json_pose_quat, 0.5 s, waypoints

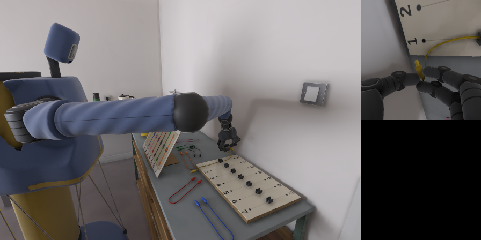R 962 56 71, 31 36 -88, -94 -1 -33, 0, tips 0 -14 158, 15 12 160, -15 2 159. Base. Camera 519 -889 566, 13 95 -29, 99 -14 -1
{"arm": {"position": [0.962, 0.056, 0.071], "rotation": [0.244, -0.711, 0.659, 0.011], "gripper": 0.000, "thumb": [0.000, -0.014, 0.158], "index": [0.015, 0.012, 0.160], "middle": [-0.015, 0.002, 0.159]}, "base": [0.000, 0.000, 0.000]}

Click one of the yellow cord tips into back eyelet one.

{"arm": {"position": [0.978, 0.040, 0.057], "rotation": [0.314, -0.564, 0.751, 0.140], "thumb": [0.000, -0.012, 0.158], "index": [0.015, 0.010, 0.159]}}
